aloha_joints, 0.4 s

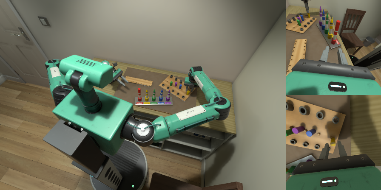R joints 98 49 -112 82 -83 75 -159, 666 -371 78, 0 0 -100, 18 -98 0, 30. L joints 69 60 -84 117 -47 44 -70, 466 103 135, -13 -89 -44, -99 15 0, 30. Torso joints 649. Base. Camera -183 -379 1044, 53 27 -80, 44 -90 -1
[1.202, 1.045, -1.463, 2.040, -0.814, 0.769, -1.227, 0.27, 1.712, 0.855, -1.953, 1.437, -1.442, 1.308, -2.776, 0.28, 0.649, 0.000, 0.000, 0.000]

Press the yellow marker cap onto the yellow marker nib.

[1.201, 1.044, -1.463, 2.039, -0.814, 0.770, -1.227, 0.27, 1.694, 0.853, -1.955, 1.435, -1.450, 1.291, -2.773, 0.28, 0.649, 0.000, 0.000, 0.000]
